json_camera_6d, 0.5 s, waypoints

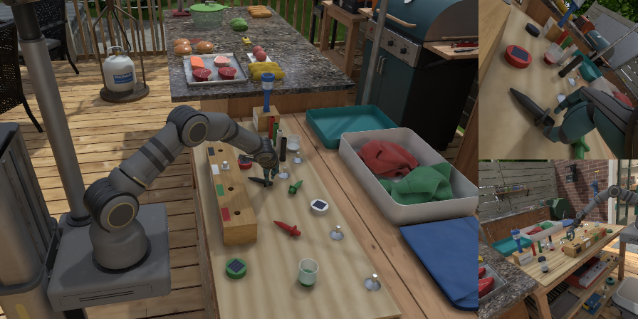R 112 71 1397, -2 83 56, 52 -47 72, 17, tips 13 19 104, 13 60 105, 6 37 62. Base. Camera 872, 0 -84 -55
{"arm": {"position": [0.112, 0.071, 1.397], "rotation": [-0.855, -0.303, 0.420, 0.517, -0.470, 0.715], "gripper": 0.017, "thumb": [0.013, 0.019, 0.104], "index": [0.013, 0.060, 0.105], "middle": [0.006, 0.037, 0.062]}, "base": [0.000, 0.000, 0.000]}

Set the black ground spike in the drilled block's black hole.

{"arm": {"position": [0.111, 0.080, 1.403], "rotation": [-0.855, -0.303, 0.421, 0.518, -0.472, 0.714], "gripper": 0.008, "thumb": [0.013, 0.024, 0.104], "index": [0.013, 0.052, 0.105], "middle": [0.006, 0.036, 0.062]}, "base": [0.000, 0.000, 0.000]}
